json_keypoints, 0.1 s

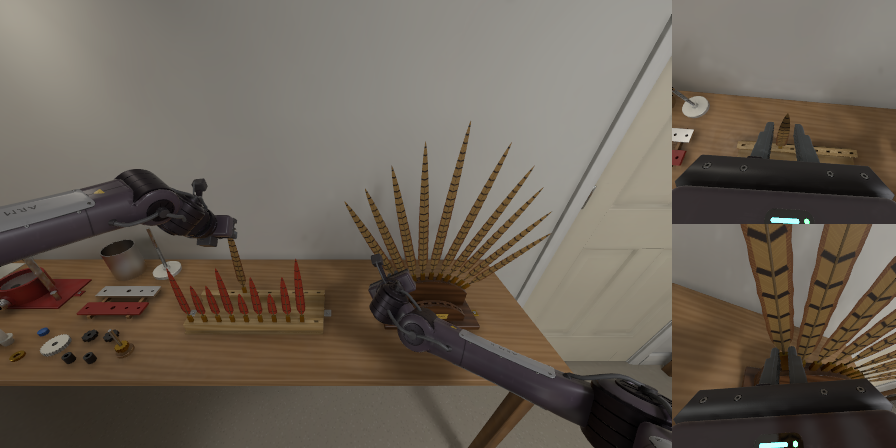R 688 -170 135, 86 -27 -43, 0 -85 53, 11. L 706 298 270, 71 0 -71, 0 -100 0, 28. Base. Head 0 31. Camera 147 1 650, 85 0 -53, 0 -100 0
{"right": {"points": [584.7, -137.5, 186.4, 687.9, -157.3, 126.4, 687.8, -183.6, 142.9]}, "left": {"points": [621.2, 298.4, 354.9, 705.9, 274.4, 269.9, 705.9, 322.5, 269.9]}, "base": [0.0, 0.0, 0.000], "head": [-0.001, 0.549]}

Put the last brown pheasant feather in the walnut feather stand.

{"right": {"points": [584.9, -141.0, 180.5, 688.1, -162.4, 121.6, 688.0, -185.3, 135.9]}, "left": {"points": [635.3, 299.1, 344.3, 720.3, 275.0, 259.6, 720.3, 323.1, 259.7]}, "base": [0.0, -0.1, 0.000]}
